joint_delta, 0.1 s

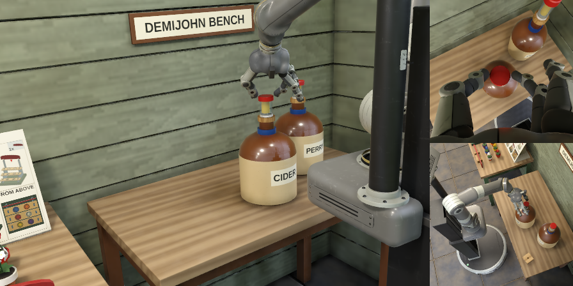R joints -65 -14 -43 132 140 -53 7, 521 21 348, 53 -27 -81, -45 -89 0, 47, tips 0 -38 176, 30 94 177, 0 32 178, -30 98 175. Torso joints 671. Camera -585 755 612, 85 -42 -30, -46 -89 -6

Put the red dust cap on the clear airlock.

R498470500499503470497512t500496500i500517491m500507500r500515491
